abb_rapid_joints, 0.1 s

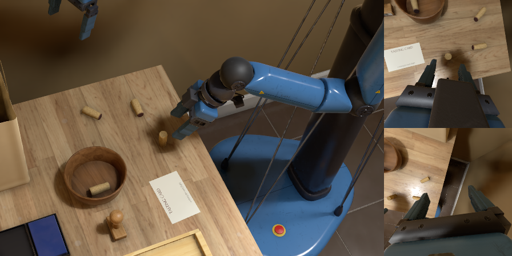R joints 1 38 84 2 -108 153, 676 -217 234, 24 3 -97, 44 -89 8, 94. L joints -20 -3 113 0 -80 0, 498 62 93, 48 -18 -86, -34 -94 0, 56. Torso joints 820. Camera 955 859 1359, -31 -50 -81, -91 41 10
T_ROB_R: MoveAbsJ [0.8,38.3,84.0,1.9,-108.5,153.4], vmax, fine, tool0;
T_ROB_R: g_MoveTo 94.0;
T_ROB_L: MoveAbsJ [-20.3,-2.6,112.9,-0.1,-79.6,0.3], vmax, fine, tool0;
T_ROB_L: g_MoveTo 56.0;
Set_torso [820.2];

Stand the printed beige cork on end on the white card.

T_ROB_R: MoveAbsJ [0.8,38.4,83.8,1.9,-108.3,153.3], vmax, fine, tool0;
T_ROB_L: MoveAbsJ [-20.2,-1.3,108.2,0.0,-76.3,0.2], vmax, fine, tool0;
